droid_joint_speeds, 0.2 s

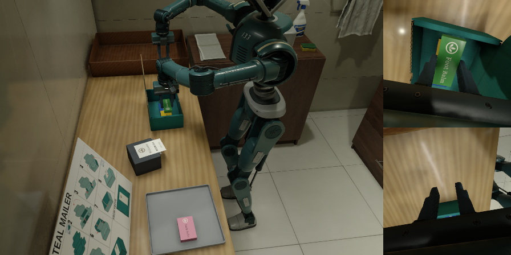R joints 102 58 -103 105 -85 85 -48, 449 -277 182, 0 0 -100, -100 -7 0, 30. L joints 93 22 -106 94 -88 75 -16, 458 61 107, 0 0 -100, 100 6 0, 35. Torso joints 487. Base. Camera 505 1235 986, -10 -75 -66, -99 13 1

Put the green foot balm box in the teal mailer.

[0.00, 0.00, 0.00, 0.00, 0.00, 0.00, 0.00, 0.73, -0.09, -0.21, 0.00, -0.19, -0.03, -0.03, 0.04, 0.70, 0.000, 0.000, 0.000, 0.00]
